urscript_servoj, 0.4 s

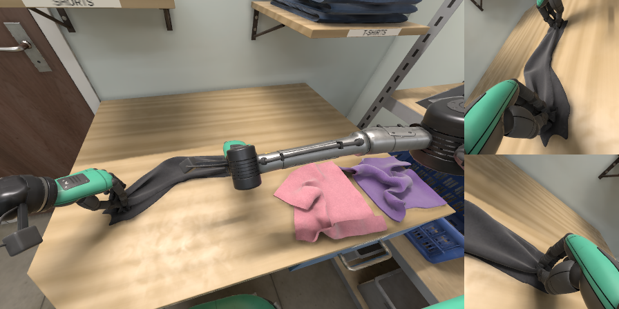R joints 96 44 -104 127 29 -86 102, 488 -96 823, 17 -3 -98, 97 -16 18, 0, tips 12 49 120, 17 57 126, 4 57 126, -13 51 122, -28 52 109. L joints 78 86 -85 131 79 -36 -3, 423 198 823, 6 -7 -100, -66 74 -9, 0, tips 16 -49 121, 22 -58 127, 3 -51 124, -12 -48 122, -27 -50 110. Torso joints 187. Base. Head -12 36. Camera 170 -18 1232, 66 -17 -73, -20 -98 4
servoj([1.6771, 0.7660, -1.8233, 2.2192, 0.5022, -1.4944, 1.7787]) # right
rq_move(255) # right
set_thumb([0.012, 0.049, 0.120]) # right
set_index([0.017, 0.057, 0.126]) # right
set_middle([0.004, 0.057, 0.126]) # right
set_ring([-0.013, 0.051, 0.122]) # right
set_little([-0.028, 0.052, 0.109]) # right
servoj([1.3678, 1.5040, -1.4792, 2.2935, 1.3742, -0.6233, -0.0461]) # left
rq_move(255) # left
set_thumb([0.016, -0.049, 0.121]) # left
set_index([0.022, -0.058, 0.127]) # left
set_middle([0.003, -0.051, 0.124]) # left
set_ring([-0.012, -0.048, 0.122]) # left
set_little([-0.027, -0.050, 0.110]) # left
set_torso([0.187])
set_base([0.000, 0.000, 0.0000])
set_head([-0.2105, 0.6295])

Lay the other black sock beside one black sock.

servoj([1.6812, 0.7674, -1.8184, 2.2216, 0.5094, -1.4980, 1.7753]) # right
rq_move(248) # right
set_thumb([0.015, 0.036, 0.123]) # right
set_index([0.020, 0.057, 0.125]) # right
set_middle([0.004, 0.058, 0.125]) # right
set_ring([-0.013, 0.058, 0.122]) # right
set_little([-0.027, 0.058, 0.109]) # right
servoj([1.3726, 1.5060, -1.4732, 2.2962, 1.3827, -0.6319, -0.0472]) # left
set_thumb([0.015, -0.038, 0.124]) # left
set_index([0.021, -0.056, 0.125]) # left
set_middle([0.004, -0.057, 0.125]) # left
set_ring([-0.012, -0.056, 0.122]) # left
set_little([-0.028, -0.057, 0.110]) # left
set_base([0.000, 0.000, 0.0001])
